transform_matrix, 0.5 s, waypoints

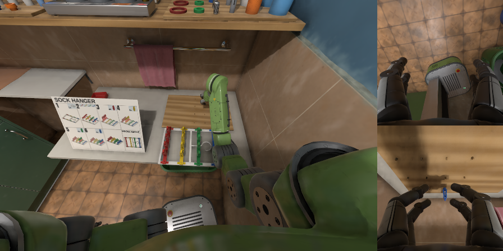R 649 -260 919, 49 -14 -86, 25 97 -2, 42, tips 19 -29 146, 18 29 147, -18 29 147, -18 -28 147. L 84 440 684, 0 0 -100, 91 -42 0, 126, tips 18 74 147, 18 -74 147, -18 -74 147, -18 74 147. Base. Head -12 54. Camera 103 -14 1471, 57 -12 -81, -20 -98 0
right matrix: -0.835 0.248 0.491 0.649 0.206 0.969 -0.140 -0.260 -0.510 -0.016 -0.860 0.919; gripper: 0.042; thumb: 0.019 -0.029 0.146; index: 0.018 0.029 0.147; middle: -0.018 0.029 0.147; ring: -0.018 -0.028 0.147
left matrix: 0.422 0.907 0.004 0.084 0.907 -0.422 0.000 0.440 0.001 0.003 -1.000 0.684; gripper: 0.126; thumb: 0.018 0.074 0.147; index: 0.018 -0.074 0.147; middle: -0.018 -0.074 0.147; ring: -0.018 0.074 0.147
base: 0.000 0.000 0.000
head: -0.202 0.949

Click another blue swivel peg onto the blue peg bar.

right matrix: -0.825 0.250 0.506 0.789 0.210 0.968 -0.134 -0.278 -0.524 -0.004 -0.852 0.902; ring: -0.018 -0.029 0.147
left matrix: 0.422 0.907 0.003 0.083 0.907 -0.422 0.000 0.440 0.001 0.003 -1.000 0.684
